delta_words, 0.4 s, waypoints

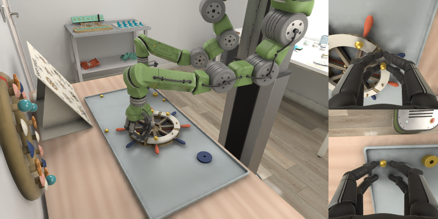R -105 609 1202, 0 100 0, 49 0 -87, 25, tips 18 -21 147, 18 21 147, -18 20 147, -18 -20 147. L -82 579 719, 0 100 0, -87 0 -50, 0, tips 19 5 146, 18 -8 146, -18 -14 146, -18 14 146. Base. Camera 630, 1 54 84, 100 -3 0

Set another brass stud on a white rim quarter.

R down 1 close 23t500508500i500493500m500493500r500507500 L up 4 away 1 tipaway 0 open 21t500515500i500487500m500495500r500505500 B500500500
